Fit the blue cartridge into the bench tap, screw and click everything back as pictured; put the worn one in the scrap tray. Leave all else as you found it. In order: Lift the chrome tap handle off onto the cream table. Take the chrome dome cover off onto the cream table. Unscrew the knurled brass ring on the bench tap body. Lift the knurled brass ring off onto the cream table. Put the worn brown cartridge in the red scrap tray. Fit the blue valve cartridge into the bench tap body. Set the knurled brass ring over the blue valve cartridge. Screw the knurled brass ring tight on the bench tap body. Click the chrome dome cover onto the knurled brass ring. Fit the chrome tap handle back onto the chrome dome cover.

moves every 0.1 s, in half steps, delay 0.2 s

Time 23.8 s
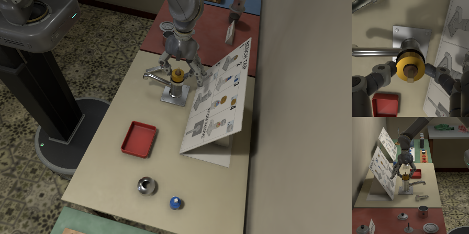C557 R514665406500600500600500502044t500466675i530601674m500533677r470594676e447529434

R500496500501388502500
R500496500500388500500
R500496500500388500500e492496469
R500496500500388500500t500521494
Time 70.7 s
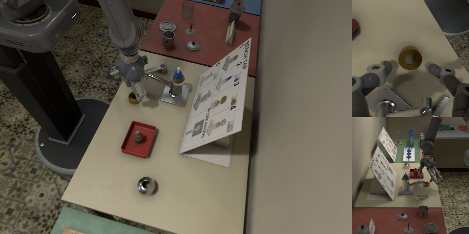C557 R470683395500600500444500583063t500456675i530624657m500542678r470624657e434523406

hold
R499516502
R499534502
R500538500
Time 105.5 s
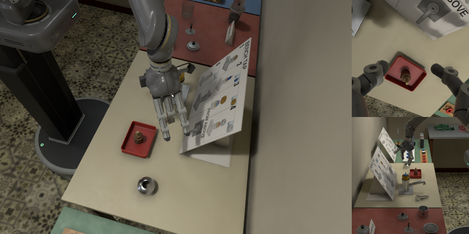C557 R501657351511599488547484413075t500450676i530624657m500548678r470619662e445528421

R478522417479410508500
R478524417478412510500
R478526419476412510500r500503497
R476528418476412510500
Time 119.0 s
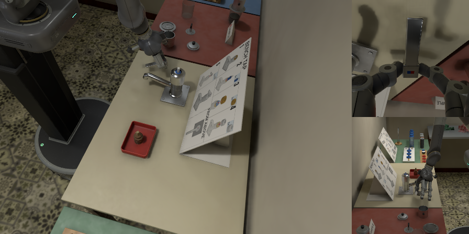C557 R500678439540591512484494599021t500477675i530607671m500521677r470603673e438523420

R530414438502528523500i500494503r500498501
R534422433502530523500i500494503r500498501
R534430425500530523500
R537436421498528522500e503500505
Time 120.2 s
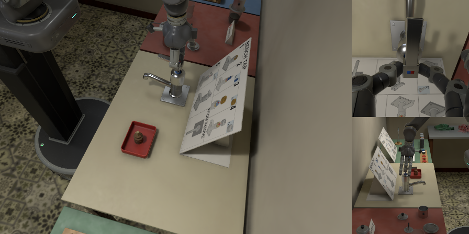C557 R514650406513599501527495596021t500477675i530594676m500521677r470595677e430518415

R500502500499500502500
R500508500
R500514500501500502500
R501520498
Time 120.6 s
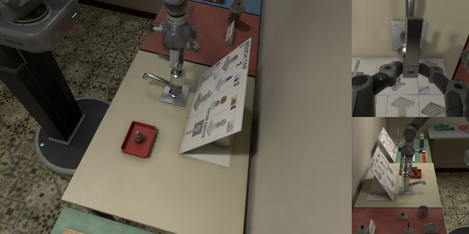C557 R514651406512599501527496596021t500477675i530594676m500521677r470595677e430519415

R501522498
R500522500
R500520500
R500518500
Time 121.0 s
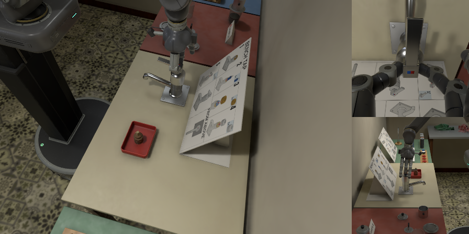C557 R514656406512599501527496596021t500477675i530594676m500521677r470595677e433521413

R500522500
R500522500
hold
R500520500
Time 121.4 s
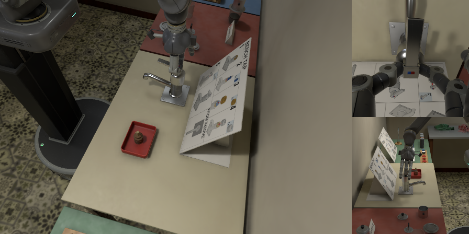C557 R514657406512599501527495596021t500478674i530594676m500522677r470595677e434521413

hold
Rt500518493m500470488
R500514500t500506498m500489497
R500508500t500499500m500500501
R500504500t500498500m500502500
R500498500t500497500m500502500
R500496500t500496500m500503499
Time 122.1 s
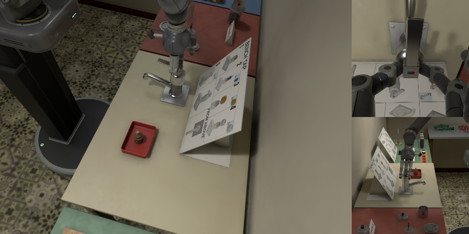C557 R514657406512599501527495596024t500476675i530594676m500523678r470595677e434521413

Rt500491501i500515492m500508500r500515492
Ri500517491r500522487
R500496500i500517490m500505501r500522486
R500480500t500489501i500516489m500510501r500514490
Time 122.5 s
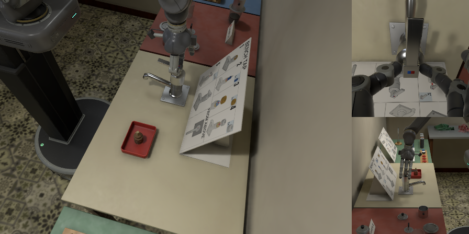C557 R514657406512599501527496596036t500470675i530602673m500529677r470602673e434521413

R498460501i500513490r500509492
R489434503496500493500t500492500i500509492m500507500r500506495
R479418507492500483500
R466414511488500476500i500503498r500502498
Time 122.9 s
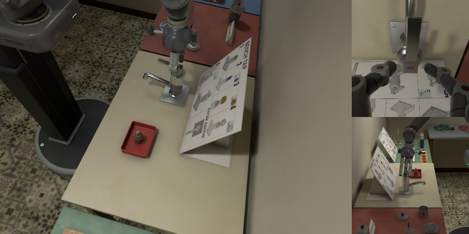C557 R513648406514599500527496596057t500459676i530622659m500539678r470622659e427517416

R457422513487500473500
R461442512491500481500r500501499
R473464509495500490500r500503497
R489486503r500503497
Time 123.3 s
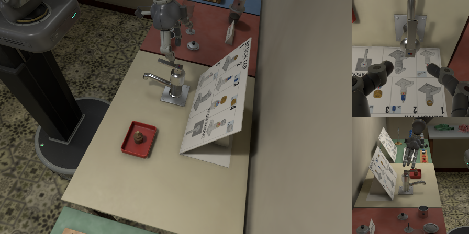C557 R505631408532595492527499596060t500457676i530625657m500540678r470621660e405507424

Rr500504496
R501500498
hold
hold
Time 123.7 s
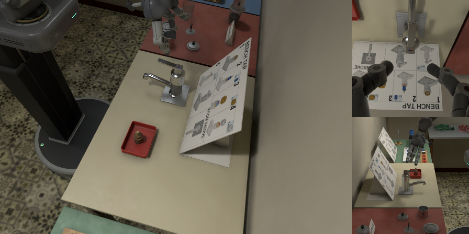C557 R504629409533594491527500596060t500457676i530625657m500540678r470621660e402506426

hold
hold
hold
hold
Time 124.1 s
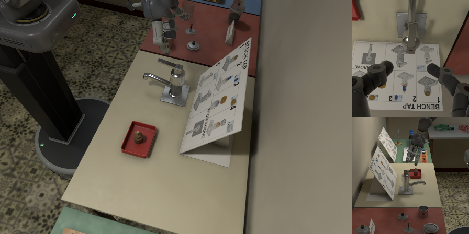C557 R504629408533594491527500596060t500457676i530625657m500540678r470621660e402506426

hold
hold
hold
hold
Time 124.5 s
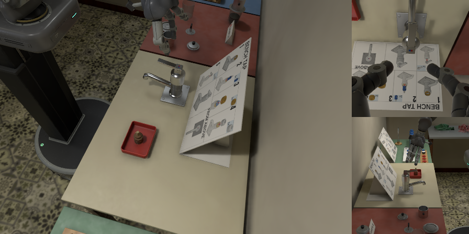C557 R504629408533594491527500596060t500457676i530625657m500540678r470621660e402506426

done
